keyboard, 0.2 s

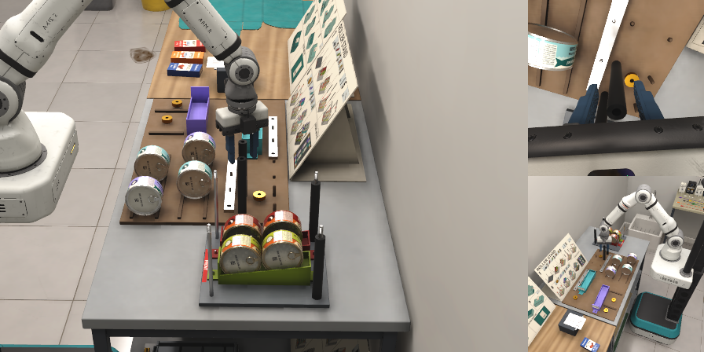R -44 920 1532, 0 100 0, 91 0 42, 45. Base. Camera 1044, 0 54 84, 100 -1 0

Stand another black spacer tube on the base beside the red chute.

> x34
